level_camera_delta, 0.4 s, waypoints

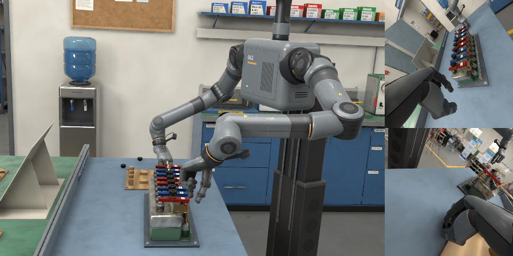R -86 701 2006, 0 100 0, 36 0 -93, 17, tips 17 29 124, 25 64 125, 6 63 125, -13 40 61. L 30 503 1263, -13 98 -11, 66 0 -75, 13, tips 16 -26 123, 25 -67 125, 6 -43 74, -13 -40 67. Base. Camera 719, 1 23 97, 100 -5 0

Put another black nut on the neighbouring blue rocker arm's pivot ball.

R500480500500500500486t500508498i500496499m500494498r500501496 L500500500500500500499t500500500i500500500m500500500r500500500 B500500500
